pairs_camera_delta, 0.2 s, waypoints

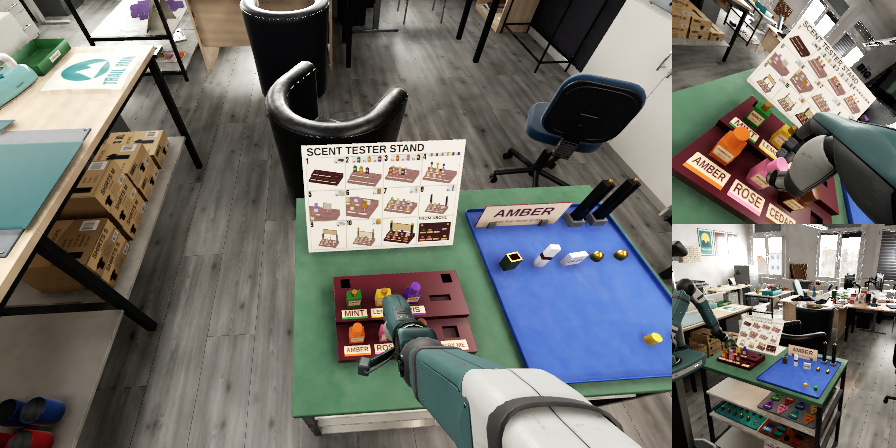R 114 219 686, 1 55 84, -1 -84 55, 21, tips 15 27 124, 18 62 125, 4 65 124. Base. Head 87 53. Camera 776, 0 -61 -80

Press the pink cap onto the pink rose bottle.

position x=+23 y=-13 z=-19 rotation rx=-0.5 ry=+1.5 rz=+2.0 grip=+14 thumb thumb_x=+0 thumb_y=-5 thumb_z=+1 index index_x=+3 index_y=+9 index_z=+1 middle middle_x=+0 middle_y=+7 middle_z=+1 | base forward=+0 left=+0 turn_left=+0.0
